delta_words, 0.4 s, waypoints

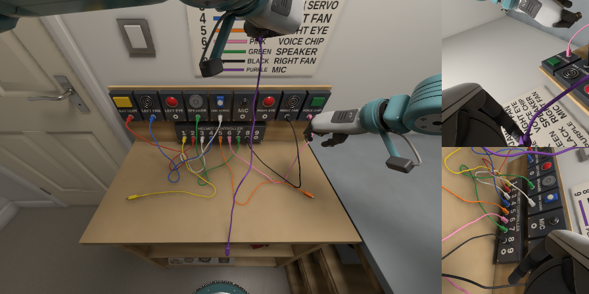R 271 298 313, 24 90 35, -82 0 57, 11, tips 15 28 124, 16 65 125, 6 43 74. L 78 61 372, -9 39 92, -100 0 -9, 0, tips 15 -36 123, 16 -57 124, 6 -36 70. Base. Head 0 46. Camera 494, 0 72 70, 100 0 0

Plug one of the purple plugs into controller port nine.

R close 1t500500500i499500500m500499500 L left 13 up 15 away 1t503482493i503518492m500499499 B500500500 E501500
